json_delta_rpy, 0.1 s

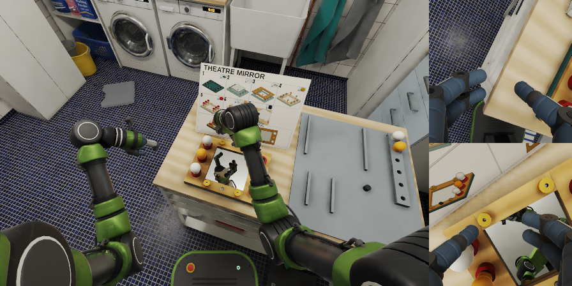R 568 -54 113, 16 -14 -98, -68 -73 -1, 50, tips 0 -34 146, 12 33 147, -12 33 147. L 509 250 112, 28 -19 -94, 5 -98 21, 32, tips 0 25 146, 12 -24 147, -12 -24 146. Base. Head 0 57. Camera 103 1 792, 54 0 -84, 0 -100 0

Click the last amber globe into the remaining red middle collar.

{"right": {"position": {"x": -2.5, "y": -24.2, "z": -0.3}, "rotation": {"roll": -0.5, "pitch": -0.2, "yaw": -0.8}, "grip": 0.39}}
